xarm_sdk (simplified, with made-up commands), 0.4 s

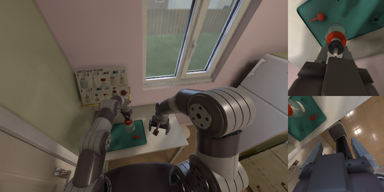R 319 -131 396, 0 1 -100, -33 -94 -1, 94. L 567 91 208, -1 0 -100, 48 87 -1, 47. Base. Camera 26 -9 979, 73 -7 -68, -10 -99 0
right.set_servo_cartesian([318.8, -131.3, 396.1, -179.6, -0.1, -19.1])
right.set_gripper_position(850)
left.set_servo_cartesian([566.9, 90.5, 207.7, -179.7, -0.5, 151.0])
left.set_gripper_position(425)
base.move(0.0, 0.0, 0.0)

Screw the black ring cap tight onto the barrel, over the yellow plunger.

right.set_servo_cartesian([318.5, -131.3, 396.2, -179.6, 0.0, -19.1])
left.set_servo_cartesian([566.8, 90.4, 197.7, -179.7, -0.5, 151.0])
left.set_gripper_position(335)
base.move(-0.1, -0.1, 0.0)
